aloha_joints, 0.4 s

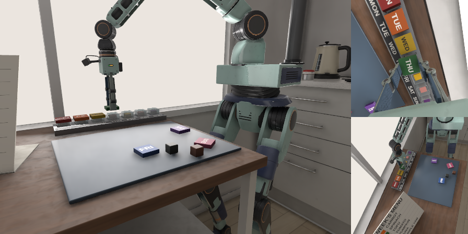R joints 34 49 -5 87 6 44 -25, 478 -339 88, 0 0 -100, -27 -96 0, 50. Torso joints 370. Base. Camera 868 475 235, -66 -72 -23, -74 68 0
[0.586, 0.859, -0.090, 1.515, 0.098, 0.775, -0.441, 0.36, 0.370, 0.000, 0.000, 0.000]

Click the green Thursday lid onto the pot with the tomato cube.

[0.617, 0.868, -0.069, 1.517, 0.079, 0.763, -0.529, 0.29, 0.370, 0.000, 0.000, 0.000]
